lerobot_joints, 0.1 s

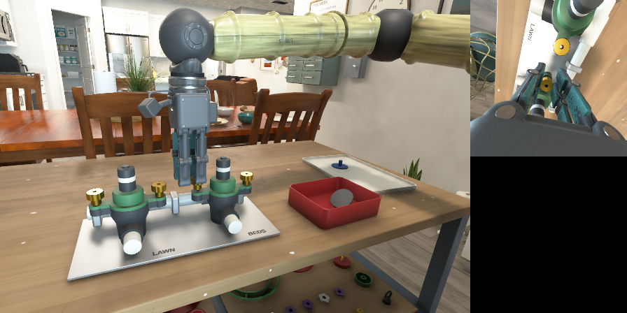R joints 99 6 84 93 99 84 5, 650 235 921, 0 0 -100, 99 -15 0, 23. Torso joints 567. Camera 221 424 1105, 79 -53 -31, -55 -83 4
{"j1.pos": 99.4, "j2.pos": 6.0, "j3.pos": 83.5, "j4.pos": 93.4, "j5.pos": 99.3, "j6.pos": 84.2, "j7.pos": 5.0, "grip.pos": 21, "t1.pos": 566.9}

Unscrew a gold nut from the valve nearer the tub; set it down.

{"j1.pos": 98.8, "j2.pos": 6.2, "j3.pos": 84.4, "j4.pos": 94.4, "j5.pos": 98.5, "j6.pos": 84.9, "j7.pos": -21.0, "grip.pos": 17, "t1.pos": 566.9}
